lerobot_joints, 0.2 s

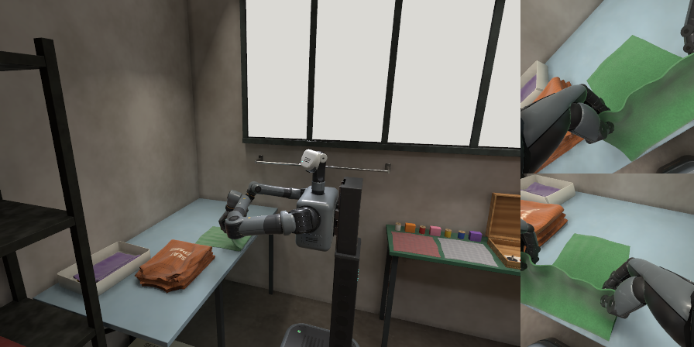R joints 28 63 -22 107 79 -75 45, 569 -241 908, -32 45 -83, 94 4 -34, 0, tips 17 42 121, 24 56 124, 6 57 123, -13 53 121. L joints 75 31 -69 95 62 -90 78, 566 -43 911, -33 4 -94, -94 -3 33, 0, tips 17 -42 122, 24 -55 124, 6 -55 124, -13 -49 121. Torso joints 598. Base. Camera -167 1368 1680, 35 -90 -26, -93 -36 -1
{"right_j1.pos": 28.2, "right_j2.pos": 63.1, "right_j3.pos": -21.7, "right_j4.pos": 107.4, "right_j5.pos": 79.1, "right_j6.pos": -75.0, "right_j7.pos": 45.5, "right_grip.pos": 0, "right_thumb_x.pos": 17.2, "right_thumb_y.pos": 42.1, "right_thumb_z.pos": 121.2, "right_index_x.pos": 24.3, "right_index_y.pos": 56.0, "right_index_z.pos": 123.8, "right_middle_x.pos": 5.6, "right_middle_y.pos": 57.2, "right_middle_z.pos": 123.1, "right_ring_x.pos": -13.1, "right_ring_y.pos": 53.1, "right_ring_z.pos": 121.0, "left_j1.pos": 75.0, "left_j2.pos": 30.9, "left_j3.pos": -68.9, "left_j4.pos": 95.5, "left_j5.pos": 62.3, "left_j6.pos": -90.2, "left_j7.pos": 77.7, "left_grip.pos": 0, "left_thumb_x.pos": 16.9, "left_thumb_y.pos": -42.1, "left_thumb_z.pos": 121.9, "left_index_x.pos": 24.2, "left_index_y.pos": -55.3, "left_index_z.pos": 124.3, "left_middle_x.pos": 5.6, "left_middle_y.pos": -54.7, "left_middle_z.pos": 124.2, "left_ring_x.pos": -12.8, "left_ring_y.pos": -49.4, "left_ring_z.pos": 121.3, "t1.pos": 598.3, "forward.pos": 0.0, "left.pos": 0.0, "turn_left.pos": 0.0}

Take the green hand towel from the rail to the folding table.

{"right_j1.pos": 31.5, "right_j2.pos": 60.2, "right_j3.pos": -24.9, "right_j4.pos": 102.2, "right_j5.pos": 77.9, "right_j6.pos": -75.6, "right_j7.pos": 44.0, "right_grip.pos": 0, "right_thumb_x.pos": 18.9, "right_thumb_y.pos": 54.2, "right_thumb_z.pos": 116.1, "right_index_x.pos": 23.5, "right_index_y.pos": 47.5, "right_index_z.pos": 120.9, "right_middle_x.pos": 5.6, "right_middle_y.pos": 54.2, "right_middle_z.pos": 121.8, "right_ring_x.pos": -13.3, "right_ring_y.pos": 53.8, "right_ring_z.pos": 121.1, "left_j1.pos": 74.7, "left_j2.pos": 29.0, "left_j3.pos": -69.5, "left_j4.pos": 90.2, "left_j5.pos": 62.8, "left_j6.pos": -88.5, "left_j7.pos": 75.2, "left_grip.pos": 0, "left_thumb_x.pos": 18.9, "left_thumb_y.pos": -56.9, "left_thumb_z.pos": 115.9, "left_index_x.pos": 23.3, "left_index_y.pos": -44.6, "left_index_z.pos": 120.6, "left_middle_x.pos": 5.6, "left_middle_y.pos": -50.3, "left_middle_z.pos": 122.1, "left_ring_x.pos": -12.8, "left_ring_y.pos": -49.3, "left_ring_z.pos": 121.3, "t1.pos": 598.3, "forward.pos": 0.0, "left.pos": 0.0, "turn_left.pos": 0.0}
